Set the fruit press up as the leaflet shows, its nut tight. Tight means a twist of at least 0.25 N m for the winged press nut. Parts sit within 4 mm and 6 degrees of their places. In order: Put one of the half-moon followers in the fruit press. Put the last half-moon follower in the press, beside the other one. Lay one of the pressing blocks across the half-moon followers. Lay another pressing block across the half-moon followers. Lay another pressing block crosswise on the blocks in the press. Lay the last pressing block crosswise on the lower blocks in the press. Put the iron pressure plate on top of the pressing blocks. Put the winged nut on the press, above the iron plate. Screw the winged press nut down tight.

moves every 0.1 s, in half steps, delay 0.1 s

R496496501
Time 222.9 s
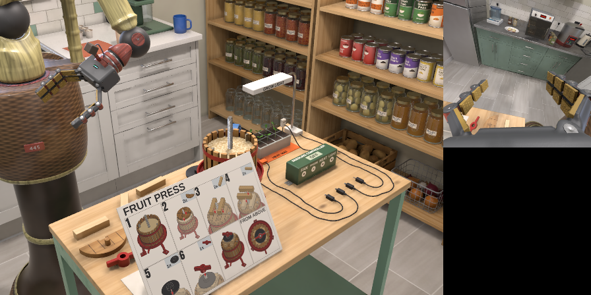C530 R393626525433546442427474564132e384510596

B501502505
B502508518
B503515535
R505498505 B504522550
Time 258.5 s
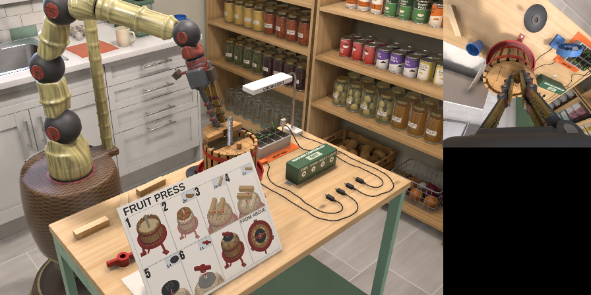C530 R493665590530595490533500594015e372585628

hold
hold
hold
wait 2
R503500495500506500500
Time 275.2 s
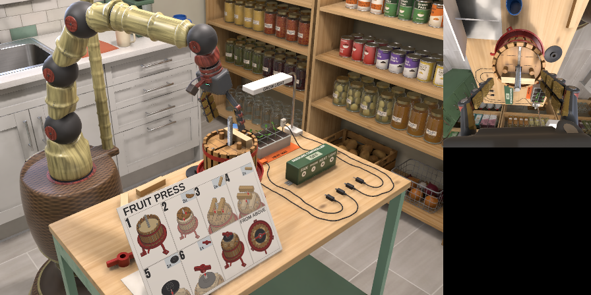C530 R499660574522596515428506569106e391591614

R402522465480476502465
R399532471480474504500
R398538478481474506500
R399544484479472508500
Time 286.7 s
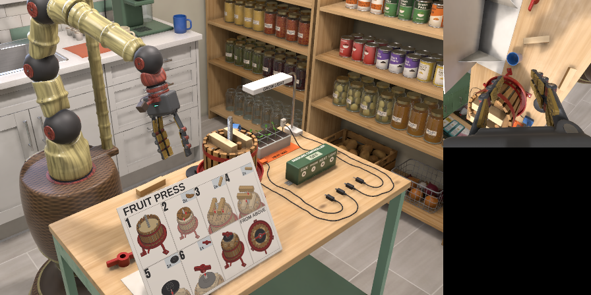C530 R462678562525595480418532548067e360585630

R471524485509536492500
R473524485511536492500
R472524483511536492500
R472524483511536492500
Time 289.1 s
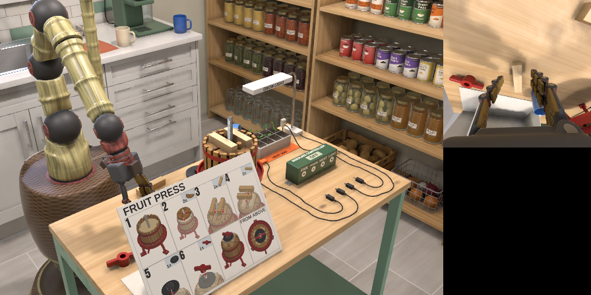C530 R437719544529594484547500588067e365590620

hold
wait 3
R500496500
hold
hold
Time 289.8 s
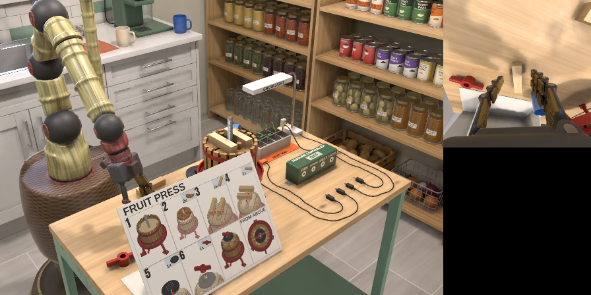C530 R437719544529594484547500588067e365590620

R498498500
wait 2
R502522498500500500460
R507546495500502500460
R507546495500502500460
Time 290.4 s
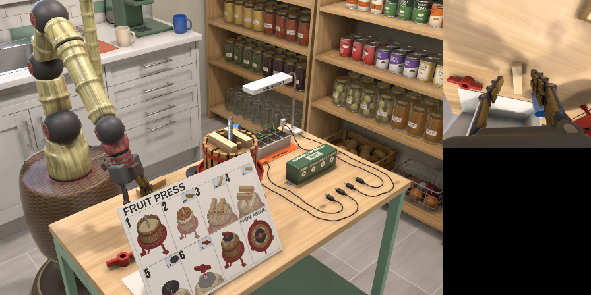C530 R438722544529594484547500588067e366591619

R506524497500500498500
R500506500500500498460
R498498500500500500461
R498496500500500500500
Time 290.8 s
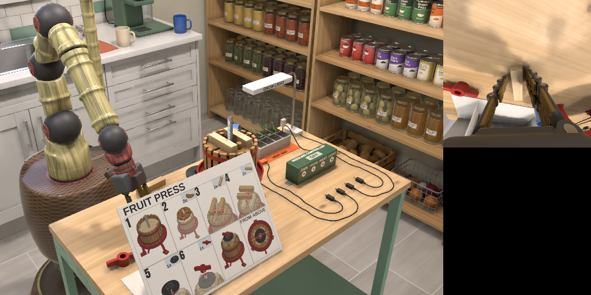C530 R439728543529594484548500588045e369593614

hold
hold
hold
R496472501500498500500
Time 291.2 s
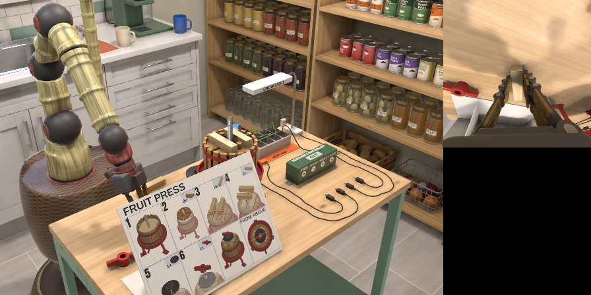C530 R439728543529594484548500588025e370593614

R498444502500494500500
R501414504500484498500
R505400505500476500500
R512390508500468500500
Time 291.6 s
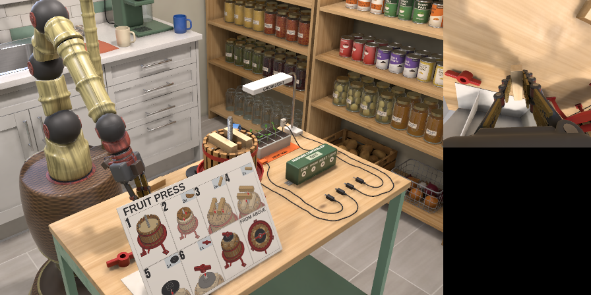C530 R440715544531594486541500591025e366590619

R521388515500464500500
R528390521500462500500
R535394526500462500500
R542402531502460500500
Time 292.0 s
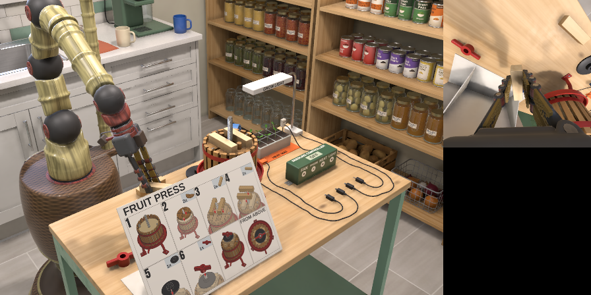C530 R445693547533594494517501599025e361587625

R549408536502460500500
R554416541502460500500
R559424546500458500500
R566432551500458498500
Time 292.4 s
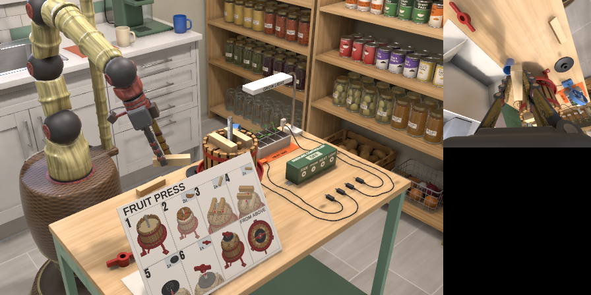C530 R455675555532595504488500599025e361585626

R571440554502460498500
R578448559502460500500
R582458562502460500500
R587472564502462498500
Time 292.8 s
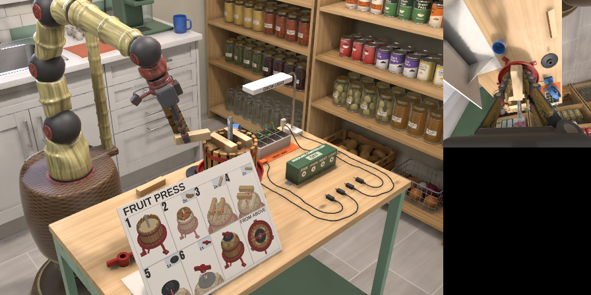C530 R471663566529595513459500591025e368585622

R587484564502466498500
R575496556502472498500
R562506542502478498500
R539514525502486498500
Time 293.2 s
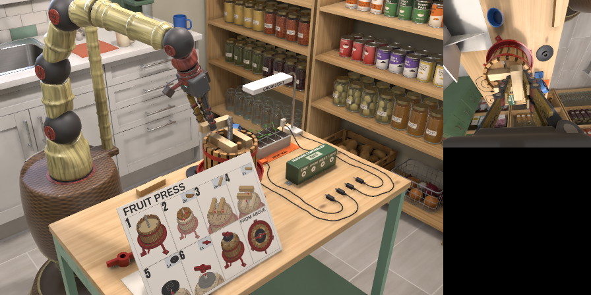C530 R489661579525595519439500580025e379587618

R523514512
R507508505500498498500
hold
hold
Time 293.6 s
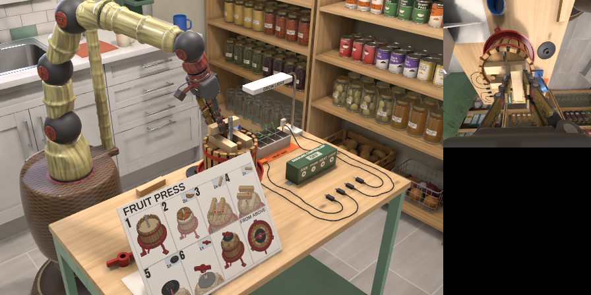C530 R494664581525595521436500577025e384589617

hold
hold
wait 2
R500504498500502500500
R502514498500504500500
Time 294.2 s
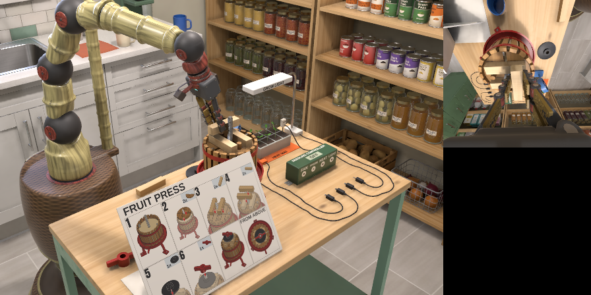C530 R494664581525595521436500577025e384589617

R500518498
R498512500
R496504501
R496504501
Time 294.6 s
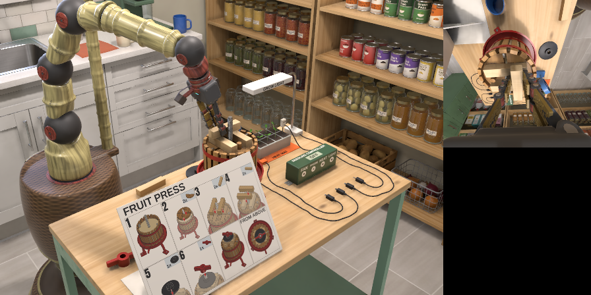C530 R494667581526594521437500578025e385590617

hold
hold
R496506499500500500511
hold
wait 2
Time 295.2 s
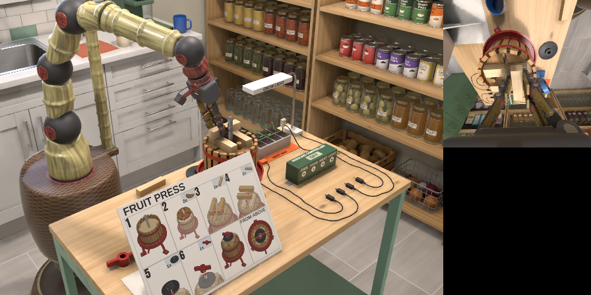C530 R494667581526594521437500578026e385590617

hold
hold
hold
R498502500
hold
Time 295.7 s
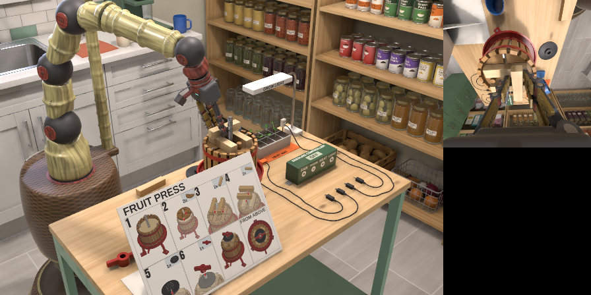C530 R494668581526594521437500578036e385590617

hold
R494478499500500500540
R485456497500502500540
R464444502498514500540
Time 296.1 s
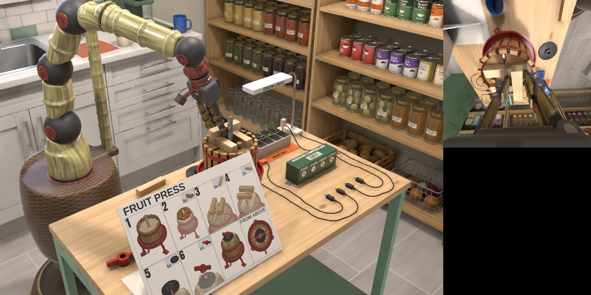C530 R494667581525595521437499578036e385590617

R439458511499526504540
R422488520499534506540
R419524523499536506540
R425544522499538506540
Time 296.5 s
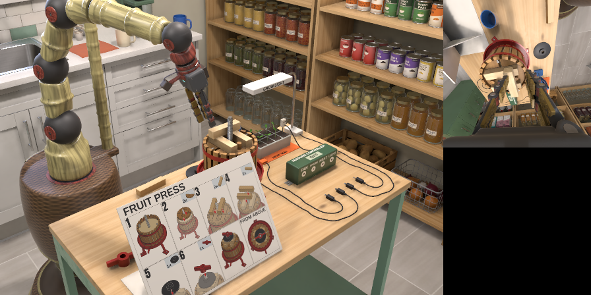C530 R483660582526595516450499587046e374586623

R430548519499538506540
R436548518499538506540
R440550517497538507540
R442550519499538504540
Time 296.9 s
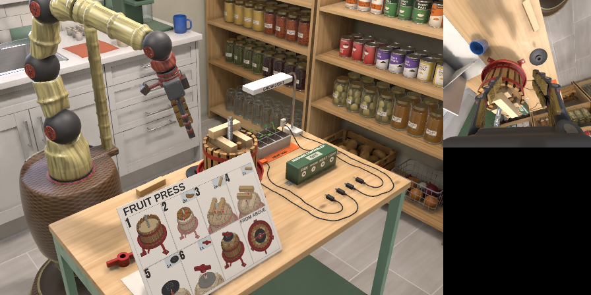C530 R470669586526596509473498596076e361585630

R444552518498538502540
R444552514498538500534
R446554514498538500500
R448554516498538500500
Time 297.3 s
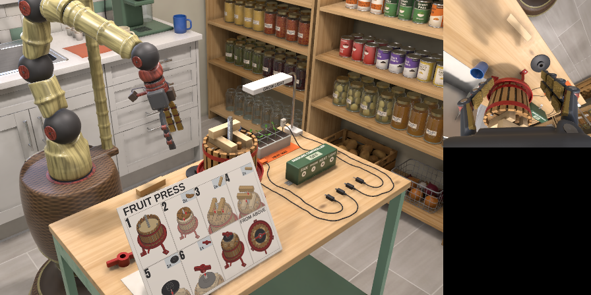C530 R457682590525597499505500600116e350585636

R450556515498538500500
R450558515500538498500
R450562513500538498500
R450566513497538496500
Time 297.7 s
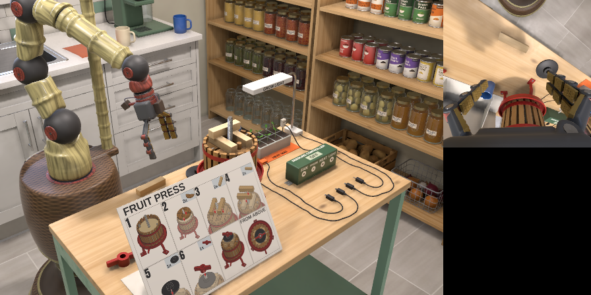C530 R447694593524597491533501594132e343587639

R452570513497538496500
R457574512499536494500
R463576509499534494500
R473566507499528496500
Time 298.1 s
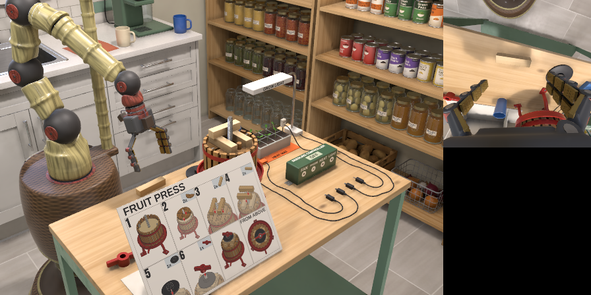C530 R439708595523596484555501584132e339589640

R482552503499520496500
R490534500500512498500
R496520499500506498500
R498508500e504506497
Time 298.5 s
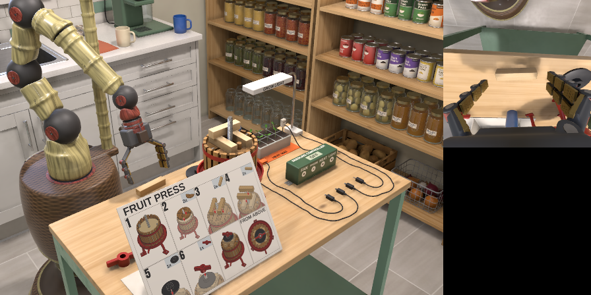C530 R434722596522595478570500571132e342591638

Re500506500
hold
hold
R501510496
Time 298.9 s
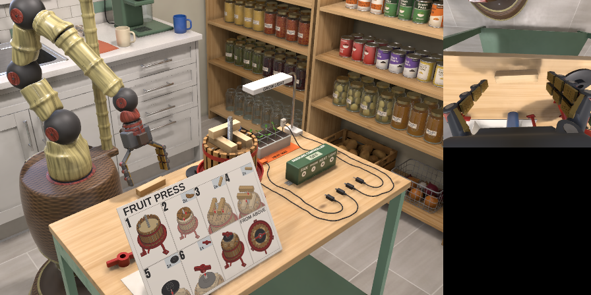C530 R434723596522595478571500571132e342592638

R504524491
R504528489
R505524493
R499512496
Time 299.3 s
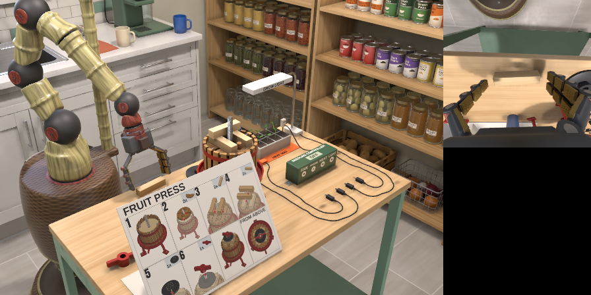C530 R435728595522595478571500571132e347592637

hold
R496498501
hold
R498498500500500500466
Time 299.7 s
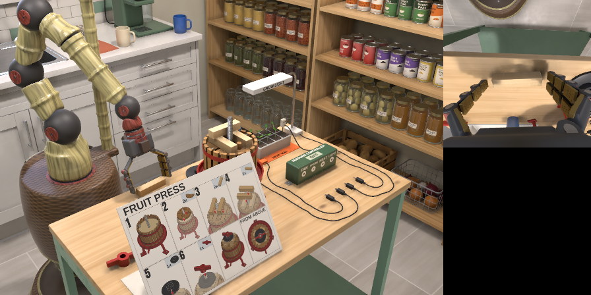C530 R435730594522595478571500571132e348592636

hold
hold
hold
hold
hold
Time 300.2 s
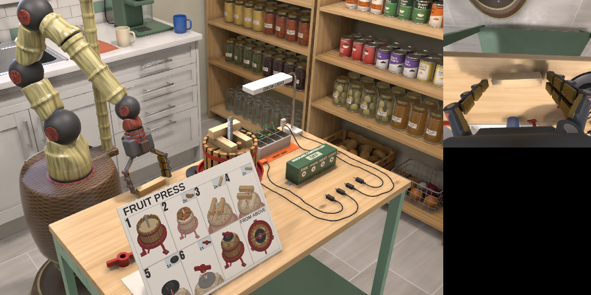C530 R435730594522595478571500571128e349592636

hold
hold
hold
hold
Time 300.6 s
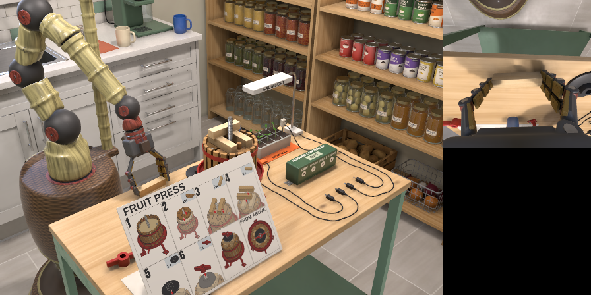C530 R435730594522595478571500571109e349592636

hold
hold
R500474500
R506448497
R525422491
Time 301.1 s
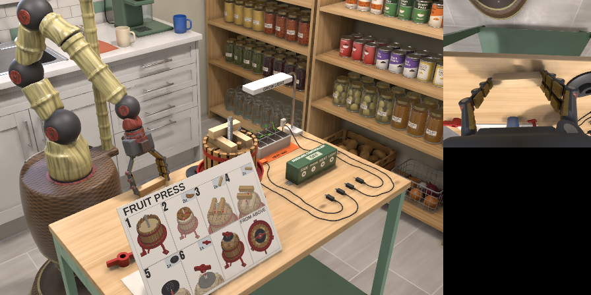C530 R435728594522595478571500571109e347592636

R542412486500502500500
R556404482
R558404481500502500500
R558402481
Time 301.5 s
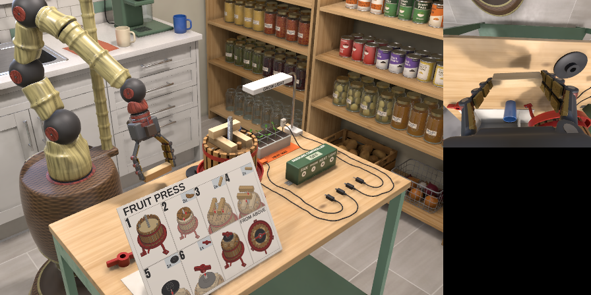C530 R443711592522595478571500570109e345589637

R556402482498502498500
R556400482498504498500
R556402482500504500500
R558402481
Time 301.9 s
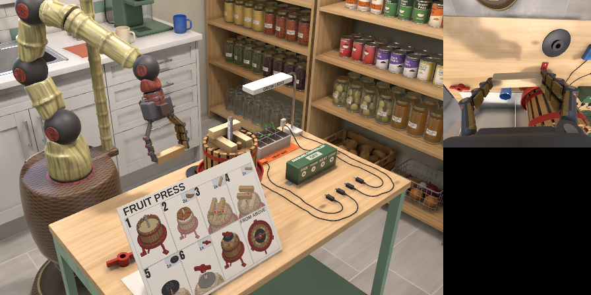C530 R456691588522595477572500569109e349587636

R557404479500502498500
R558404481500504498500
R558404481
R562408481
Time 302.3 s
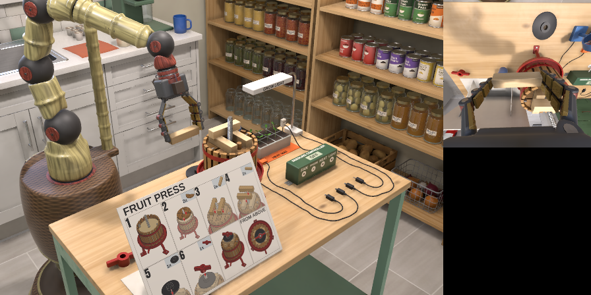C530 R467674585521595477573500568109e356585633

R567412478498502498500
R575420474498504498500
R582430471
R590456468500502500500
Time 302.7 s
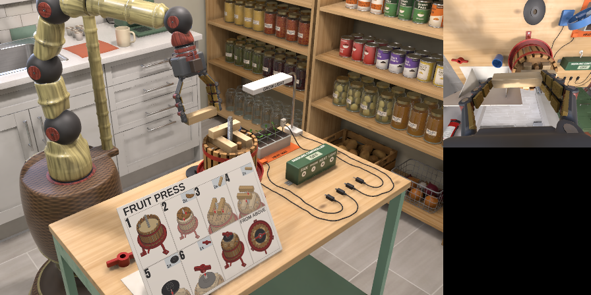C530 R483653580521595476575500566109e369585629

R595484465500502498500
R589524466500502498500
R575556474
R543572490
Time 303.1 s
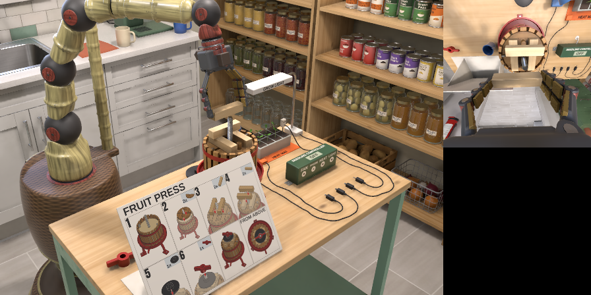C530 R503650573519595477576500565109e390590622

R517572505
R498552513
R492534514500500498500
R493516507
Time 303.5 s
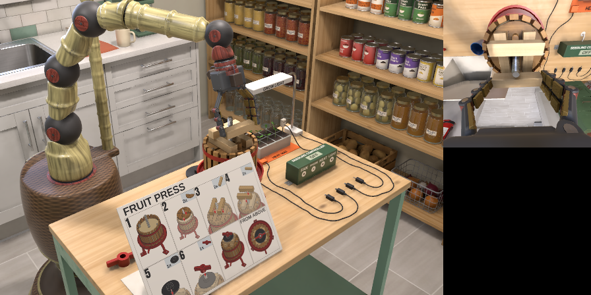C530 R510663572520595476576500565109e395593621

hold
hold
hold
hold
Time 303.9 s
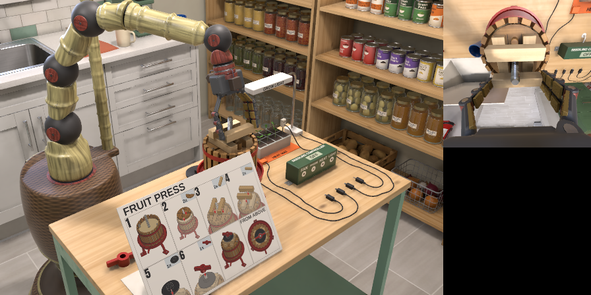C530 R509666573520595476576500565109e395593621

hold
hold
R496496501
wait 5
R494502501
R490508502502500502500
R492510501
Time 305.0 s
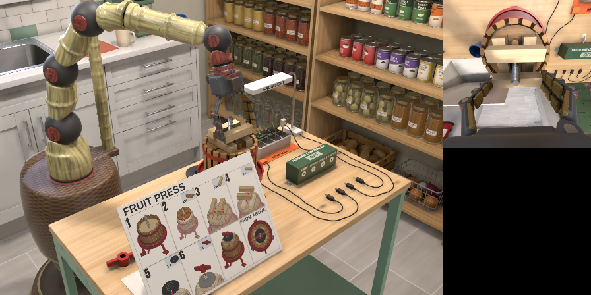C530 R509667573520595476576500565109e394593621

R496506501
R496504501
R496500501
R496498501
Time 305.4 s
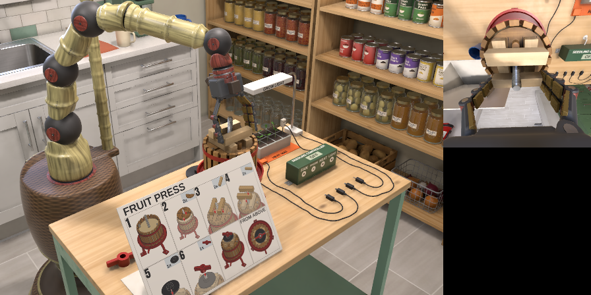C530 R508669574519595477576500565109e394593621

hold
hold
R498498500500500500513
hold
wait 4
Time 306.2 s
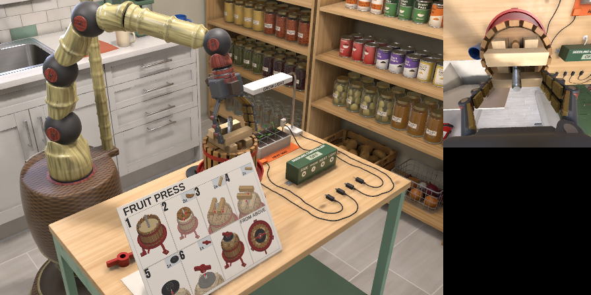C530 R508670574520595477576500565112e395593621

hold
hold
R496492501
R494476503
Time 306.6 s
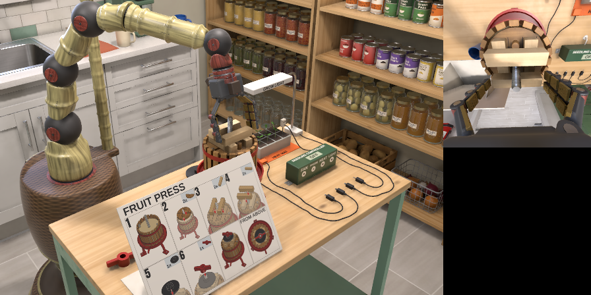C530 R508670574519595477576500565122e395593621

R492456503
R491448506
R493454505
R494472503
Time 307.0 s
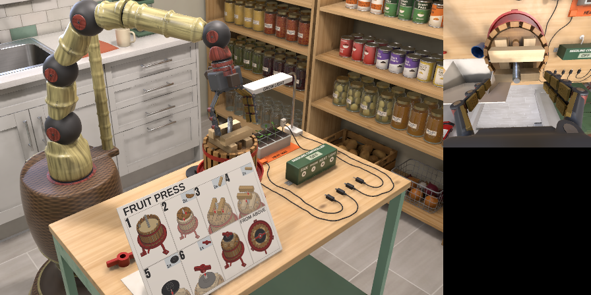C530 R507663574520595477576500565122e393592622

hold
hold
hold
R484484515500496500460
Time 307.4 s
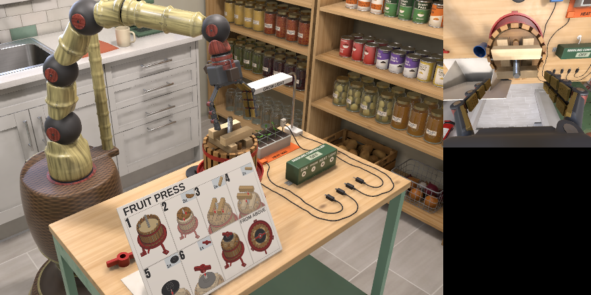C530 R507660575519595477576500565122e393592622

R469476532500492502460
R449480554500486502460
R436500571501482504500
R429520580503478504500
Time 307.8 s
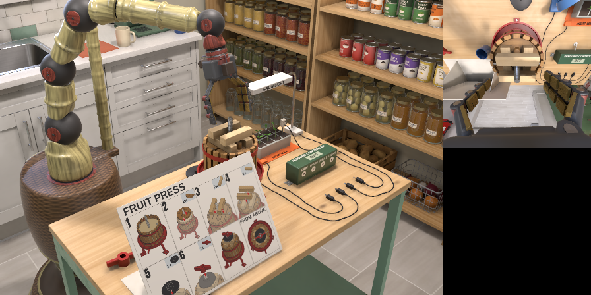C530 R502657581520596478572501569122e386589625

R431536581503476506460
R435550577503474506466
R438558574503474506500
R441566570505474503500
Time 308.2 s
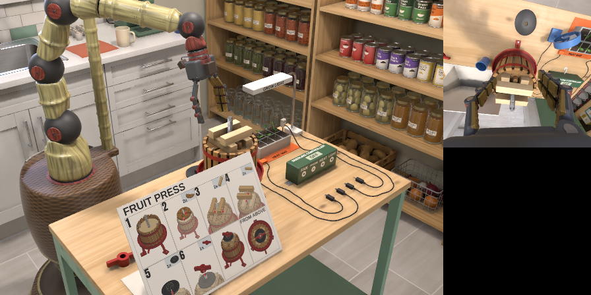C530 R489663596521596482561502579099e371586631

R447574565505472503500
R453584557503472504500
R463592551503472504500
R471598544502472502500
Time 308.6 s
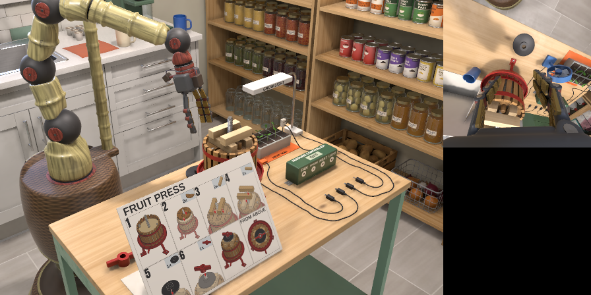C530 R477680611522597488542502591078e362586633

R476602535502474502500
R484602525502476500500
R493598518502478500500
R498582511502484500500
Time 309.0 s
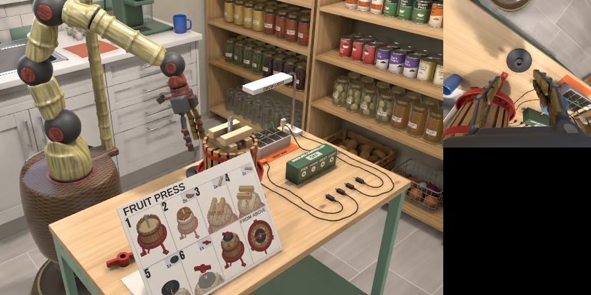C530 R472702619522597493524501597078e364588633

R501562504502488500500
R500540500
R498524500502496500500
R498508500
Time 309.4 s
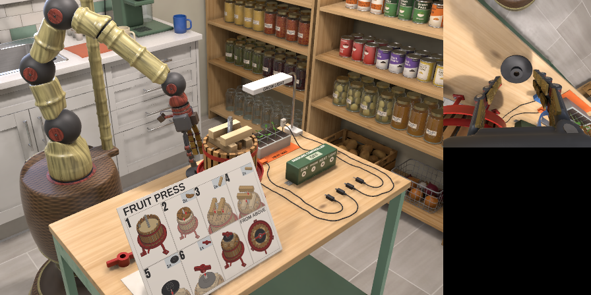C530 R473716620523597496515501599078e371590632

hold
hold
R504524497500500500460
R509550494500500500460
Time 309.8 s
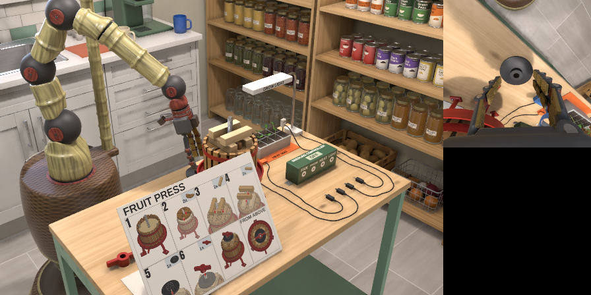C530 R473719620523597497514500599078e372591632

R509550496500500500460
R506524499
R498506500500500498460
R496506499498500498460
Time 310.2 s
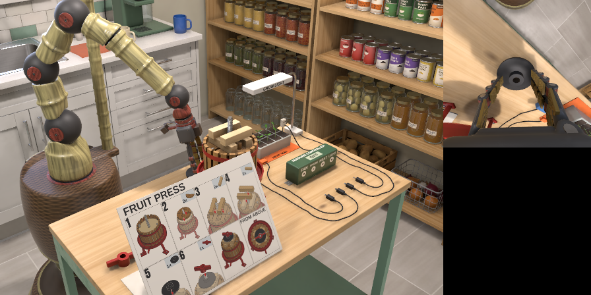C530 R475727620522597497514500599069e379593631

R497508496498500500465
hold
hold
hold
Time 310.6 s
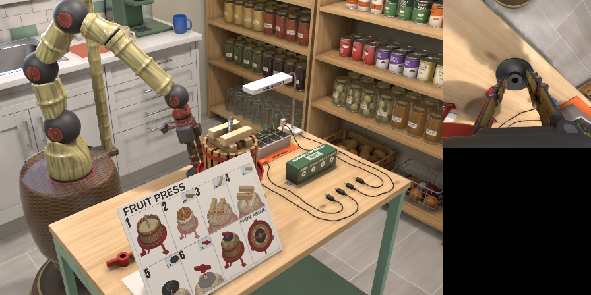C530 R475726619523597498514498599042e379593631

hold
R494482503
R493454505
R493416507
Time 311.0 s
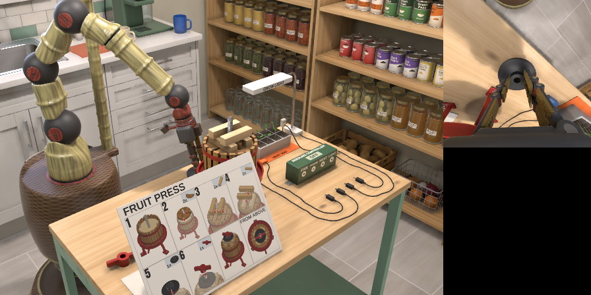C530 R475726619522598498514499599035e379593631

R490388510500502498500
R495376505500504498500
R502376498500506500500
R508380486500506500500
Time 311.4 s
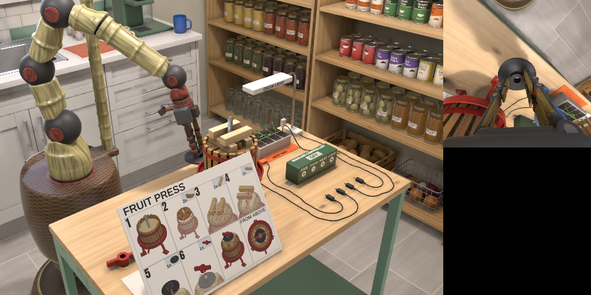C530 R474707621523597496515500599035e367589633

R512380477500508500500
R515380471500510498500
R519380468500510498500
R522384464500510498500
